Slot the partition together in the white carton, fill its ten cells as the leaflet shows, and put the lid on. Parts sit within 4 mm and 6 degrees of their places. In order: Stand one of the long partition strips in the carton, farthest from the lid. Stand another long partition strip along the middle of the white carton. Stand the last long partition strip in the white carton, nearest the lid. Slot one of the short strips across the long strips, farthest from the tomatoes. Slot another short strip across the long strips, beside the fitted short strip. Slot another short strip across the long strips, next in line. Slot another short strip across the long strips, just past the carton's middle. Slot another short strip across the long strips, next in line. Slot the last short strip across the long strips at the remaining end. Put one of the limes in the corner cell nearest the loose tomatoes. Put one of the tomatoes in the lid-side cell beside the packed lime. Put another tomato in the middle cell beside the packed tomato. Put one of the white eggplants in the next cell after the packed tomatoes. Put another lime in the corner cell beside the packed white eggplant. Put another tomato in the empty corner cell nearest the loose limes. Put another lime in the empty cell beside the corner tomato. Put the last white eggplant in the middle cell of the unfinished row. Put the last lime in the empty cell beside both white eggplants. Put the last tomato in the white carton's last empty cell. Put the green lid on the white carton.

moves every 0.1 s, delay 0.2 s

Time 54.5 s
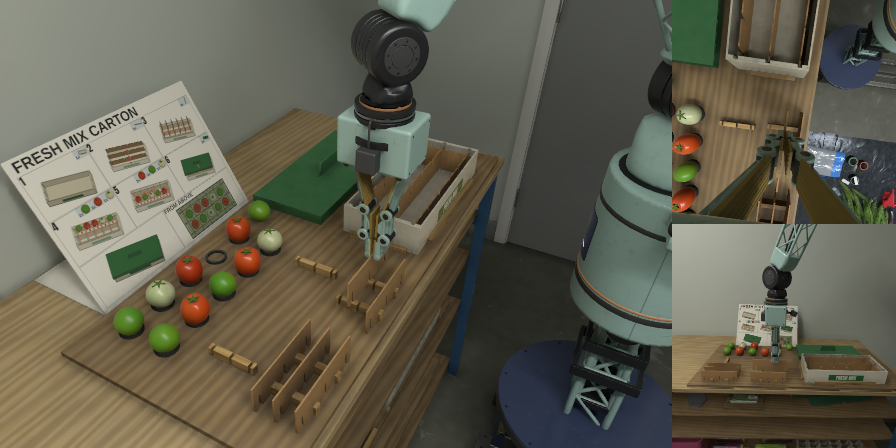C535 R518640440499600500588500452002e584460464

R513490542501482499500
R514495543502481499500
R514498544502481499500
R514499544502481499500
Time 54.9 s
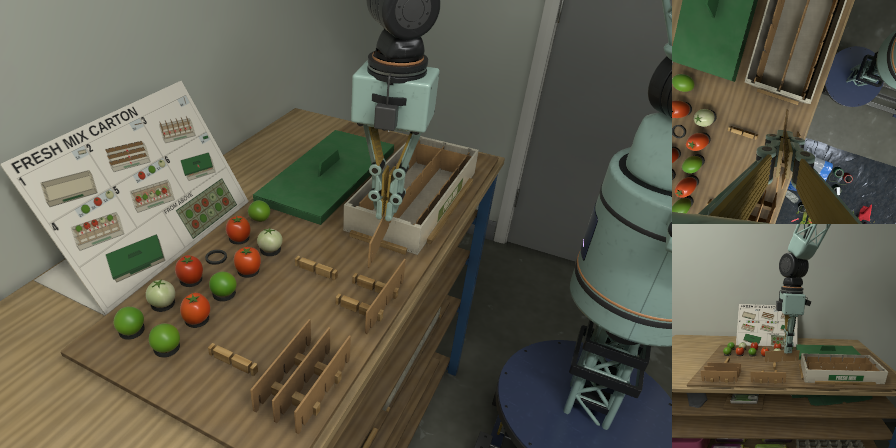C535 R523631455499600498596500472002e593453475

R515500544502481499500
R514501543502480500500
R514500544502480500500
R515500544503481499500
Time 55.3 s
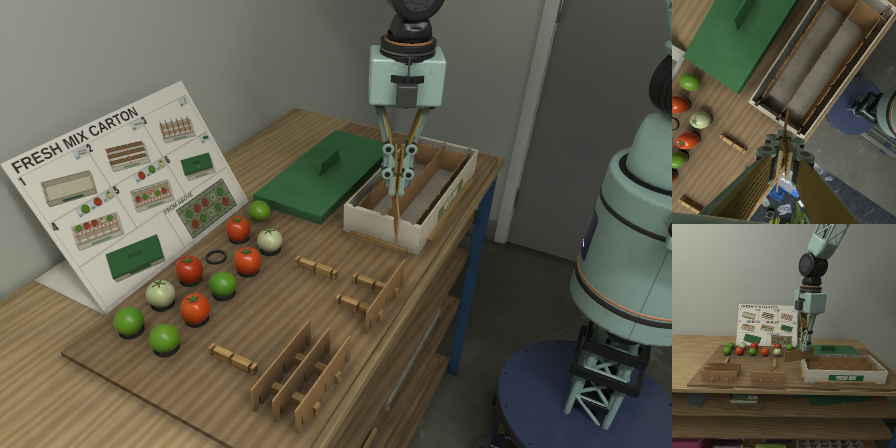C535 R529630473500600498600500500002e597449484

R515501544503481499500
R514501544503481499500
R514500544502480500500
R514500543502480500500
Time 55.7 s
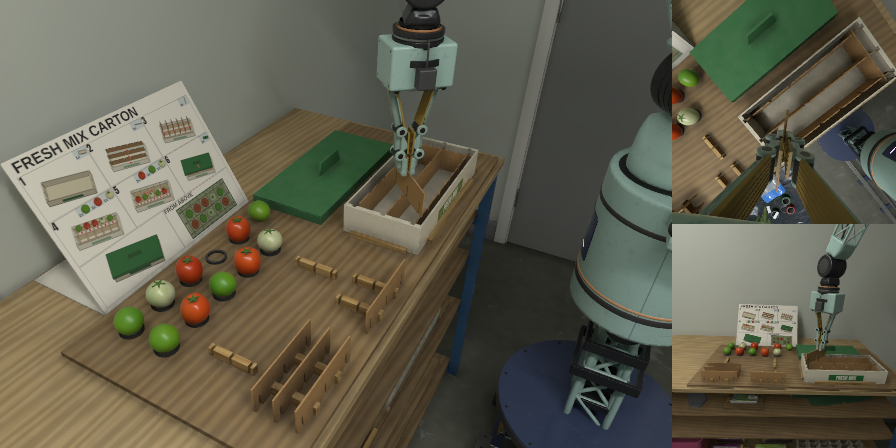C535 R536630492499600498596501529002e601447494

R515500544502481499500
R515501544503481499500
R515501544503481499500
R515501544503481499500
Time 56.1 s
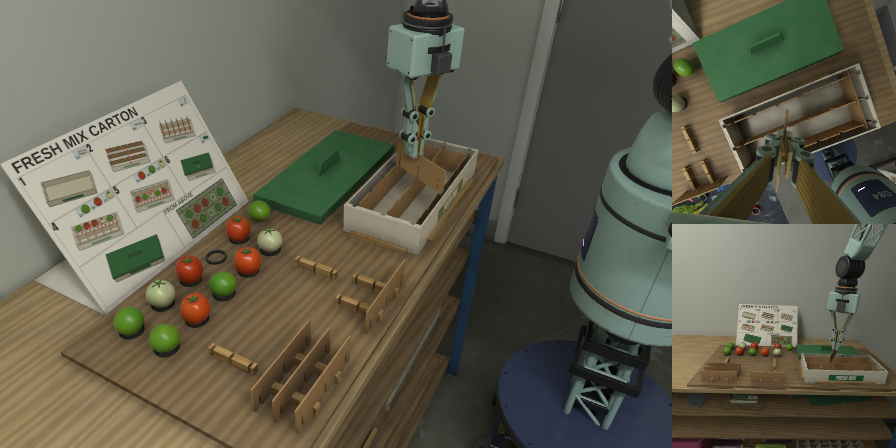C535 R542630510499600498584502555002e605446504

R514501544503481499500
R513503542503481499500
R512506537503483499500
R508509526502487500500
